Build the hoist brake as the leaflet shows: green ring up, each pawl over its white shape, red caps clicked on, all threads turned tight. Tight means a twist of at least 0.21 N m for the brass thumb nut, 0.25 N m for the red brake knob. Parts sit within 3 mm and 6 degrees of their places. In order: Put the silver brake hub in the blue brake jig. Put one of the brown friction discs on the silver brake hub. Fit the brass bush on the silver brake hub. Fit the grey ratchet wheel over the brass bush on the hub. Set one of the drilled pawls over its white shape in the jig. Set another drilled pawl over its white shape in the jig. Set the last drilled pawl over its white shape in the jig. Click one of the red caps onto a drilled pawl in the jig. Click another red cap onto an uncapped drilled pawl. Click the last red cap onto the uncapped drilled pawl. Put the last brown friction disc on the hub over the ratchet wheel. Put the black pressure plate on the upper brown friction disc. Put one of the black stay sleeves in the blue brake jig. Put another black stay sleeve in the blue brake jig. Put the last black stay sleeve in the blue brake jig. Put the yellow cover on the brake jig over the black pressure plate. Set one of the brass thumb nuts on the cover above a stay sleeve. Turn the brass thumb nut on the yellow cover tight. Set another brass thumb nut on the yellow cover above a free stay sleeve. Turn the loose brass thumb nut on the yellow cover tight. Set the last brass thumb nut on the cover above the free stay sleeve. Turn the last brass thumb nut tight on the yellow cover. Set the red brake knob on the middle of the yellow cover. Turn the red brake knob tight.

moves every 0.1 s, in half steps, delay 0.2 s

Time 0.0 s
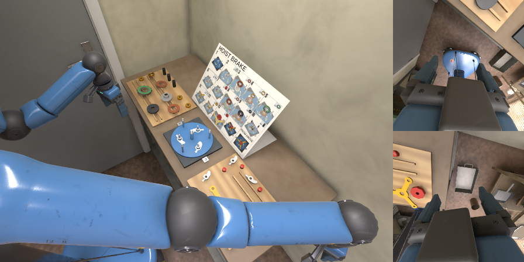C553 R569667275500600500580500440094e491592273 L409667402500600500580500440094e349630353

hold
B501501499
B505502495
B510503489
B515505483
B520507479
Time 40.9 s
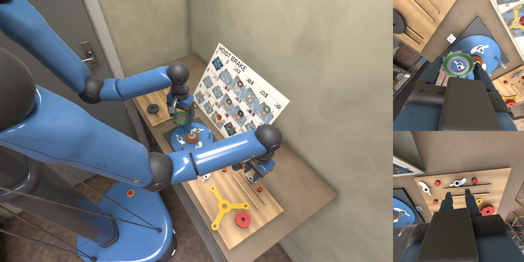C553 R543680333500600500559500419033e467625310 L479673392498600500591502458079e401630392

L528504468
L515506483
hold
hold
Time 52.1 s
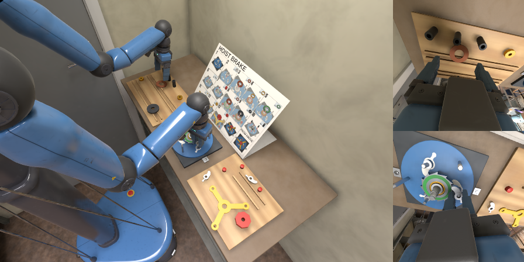C553 R495685370500600500583500445020e441632312 L448679473483598490552500415087e402624421

hold
hold
hold
R500498500500498500510
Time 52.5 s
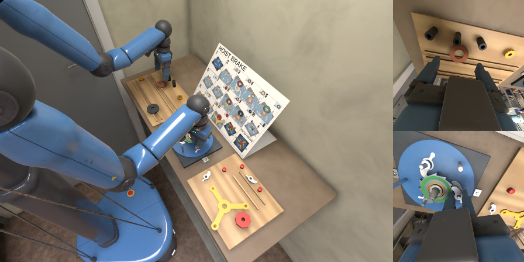C553 R495687370500600500583500445020e441632312 L448679473483598490552500415087e402624421

R500498500500498500508
R500500500500500500500
hold
hold
hold
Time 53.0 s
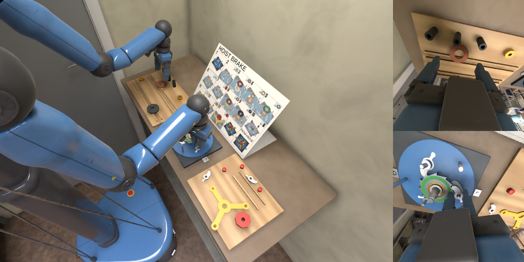C553 R495687370500600500584500446030e441632312 L448679473483598490552500415087e402624421

hold
hold
R500482500500500500504
R500462498
R502444492
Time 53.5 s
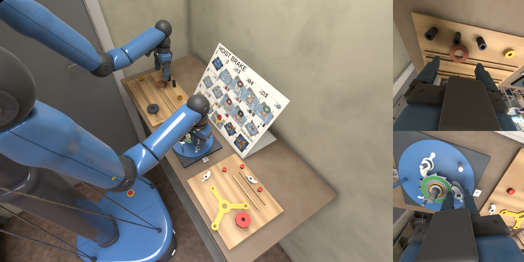C553 R495686370500600500584500445028e441632312 L448679473483598490552500415087e402624421

R505436480
R510458457500502500500
R514486433500504500500
R517498409500504500500
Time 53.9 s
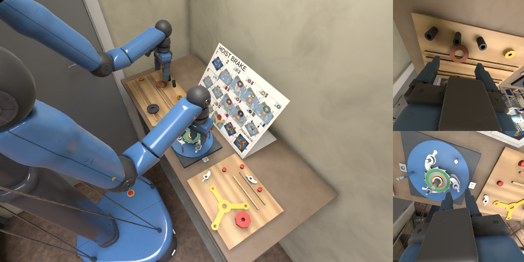C553 R496674367500600500584500445032e441632312 L448679473483598490552500415087e402624421

R520500399500506500500
R519506407
R516516423498504500500
R511540447498504500500 L500500500
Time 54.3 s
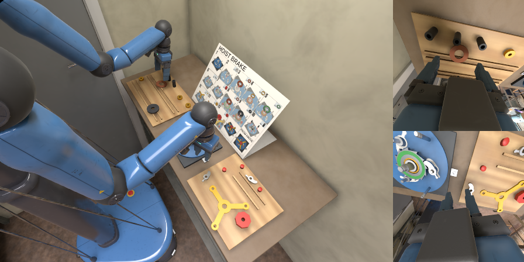C553 R500674347500600501582501442032e436634304 L448679473483598490552500415087e402624421

R506558472
R503550488500502498500
R502532496
R500516500
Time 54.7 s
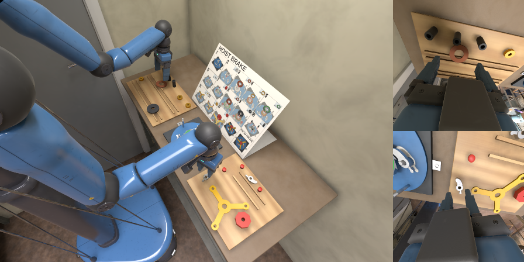C553 R502683337499600500580501441032e432634301 L448679473483598490552500415087e402624421

R498504500
hold
hold
hold
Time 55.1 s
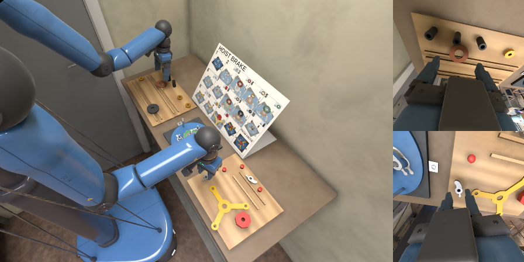C553 R502686337500600501580500440032e431634300 L448679473483598490552500415087e402624421

R500516500498498500500
R502530498
R502530498500498500500
R500524500
R498514500
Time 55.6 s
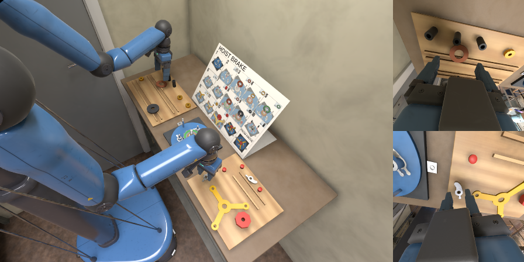C553 R502689337500600500581500441032e432634300 L448679473483598490552500415087e402624421

R500504500
hold
hold
R500500500500500500479
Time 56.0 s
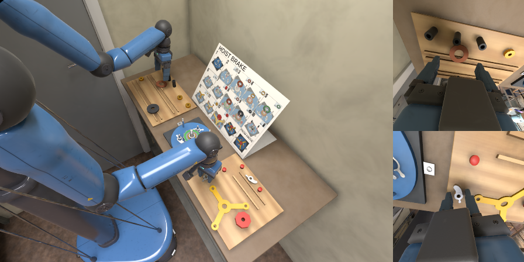C553 R503693337500600500581500441032e431634300 L448679473483598490552500415087e402624421

hold
hold
hold
hold
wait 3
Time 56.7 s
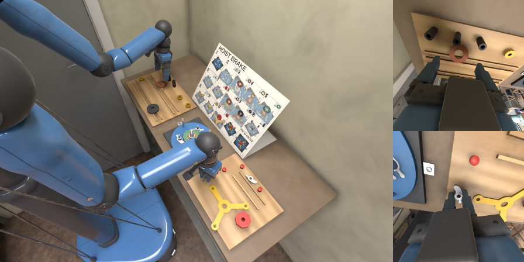C553 R503693337500600500581500441020e432634300 L448679473483598490552500415087e402624421

R500478500500504500500
R498454500500510500500
R496426506500524500500
R493410512500540500500
R484424527500560500500
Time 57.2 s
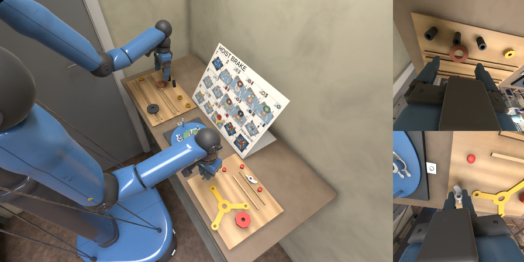C553 R502686337500600500577500436020e431634300 L448679473483598490552500415087e402624421

R472452544500576502500
R463478560500584502500
R458494571500586500500
R454500575502586500500
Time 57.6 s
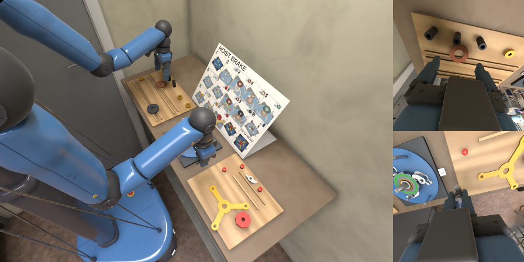C553 R498672345500600500538500407020e433634302 L448679473483598490552500415087e402624421

R454500575502586500500
R452500579502586500500
R449500583502586500500
R451500581502578500500
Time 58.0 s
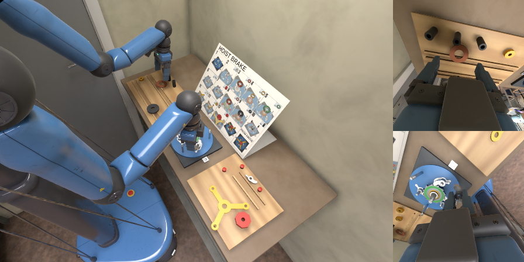C553 R488672361500600499473499404020e434634304 L448679473483598490552500415087e402624421

R454502575502568502500
R465516558502550502500
R478528537500532500500
R489534517
